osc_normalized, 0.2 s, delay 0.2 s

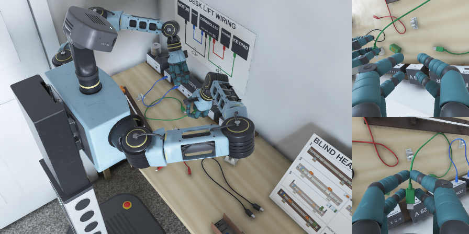R 427 -49 164, -11 40 -91, 18 91 37, 0, tips 19 -7 130, 19 6 131, -19 14 132, -19 -14 131. L 477 96 201, -12 -48 -87, 23 84 -50, 20, tips 18 18 131, 19 -18 131, -19 -18 131, -19 17 131. Base. Camera -211 -781 1142, 42 55 -72, 80 -60 0

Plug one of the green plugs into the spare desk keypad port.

[0.105, -0.045, -0.215, -0.097, 0.015, 0.049, 1.00, 0.000, 0.000, 0.000, 0.000, 0.000, 0.000, 0.000, 0.000, 0.000, 0.000, 0.000, 0.000, -0.006, 0.177, -0.014, 0.194, -0.023, 0.093, 0.63, 0.000, 0.000, 0.000, 0.000, 0.000, 0.000, 0.000, 0.000, 0.000, 0.000, 0.000, 0.000, 0.000, 0.000, 0.000]
